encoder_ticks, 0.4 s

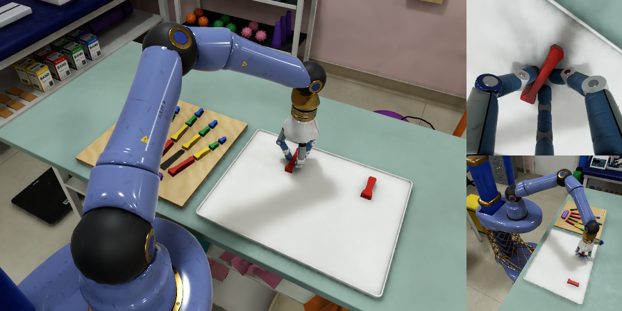R joints -23 65 -57 85 58 63 45, 589 -94 23, 0 0 -100, -1 -100 0, 16, tips 0 -18 147, 12 8 146, -13 8 145. Torso joints 500. Base. Camera -113 -287 741, 62 34 -71, 48 -88 -1
1781,2786,1404,3012,2711,2763,2556,16,0,-18,147,12,8,146,-13,8,145,500,0,0,2048

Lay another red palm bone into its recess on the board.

1769,2761,1391,3019,2692,2779,2566,13,0,-15,145,12,6,145,-14,6,145,500,0,0,2048
